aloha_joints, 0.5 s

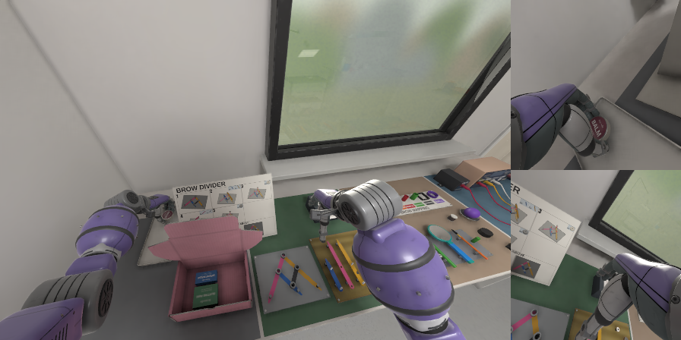R joints 36 22 -15 129 13 -101 26, 450 -167 211, 0 0 -100, 100 0 0, 96, tips 15 -12 123, 21 106 124, 4 106 125, -13 107 122. L joints 52 23 9 50 37 -54 -40, 584 396 21, 0 0 -100, -99 17 0, 46, tips 15 -16 124, 21 -78 125, 4 -78 126, -12 -76 122. Torso joints 469. Base. Camera 154 3 635, 77 3 -64, 3 -100 0
[0.903, 0.397, 0.161, 0.864, 0.645, -0.937, -0.692, 0.48, 0.015, -0.016, 0.124, 0.021, -0.078, 0.125, 0.004, -0.078, 0.126, -0.012, -0.076, 0.122, 0.624, 0.380, -0.270, 2.258, 0.234, -1.759, 0.450, 1.00, 0.015, -0.012, 0.123, 0.021, 0.106, 0.124, 0.004, 0.106, 0.125, -0.013, 0.107, 0.122, 0.469, 0.000, 0.000, 0.000]

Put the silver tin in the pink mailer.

[0.903, 0.397, 0.161, 0.864, 0.645, -0.937, -0.692, 0.27, 0.016, -0.028, 0.123, 0.021, -0.070, 0.124, 0.004, -0.073, 0.125, -0.012, -0.071, 0.122, 0.624, 0.380, -0.270, 2.258, 0.234, -1.759, 0.450, 1.00, 0.015, -0.012, 0.123, 0.021, 0.106, 0.124, 0.004, 0.106, 0.125, -0.013, 0.107, 0.122, 0.469, 0.000, 0.000, 0.000]
